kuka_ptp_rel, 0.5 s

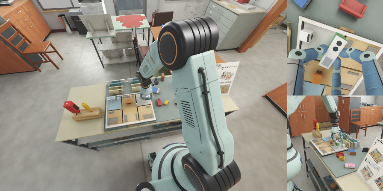R joints -15 35 110 -13 32 -142, 456 101 117, 2 -9 -100, -98 19 -4, 21, tips 0 -24 146, 11 11 143, -11 11 143. Torso joints 314. Base. Camera 39 198 774, 55 -9 -83, -17 -99 0

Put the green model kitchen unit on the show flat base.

PTP_REL {A1 -10.58, A2 10.25, A3 -20.64, A4 0.63, A5 10.49, A6 0.20}
GRIP(6.1)
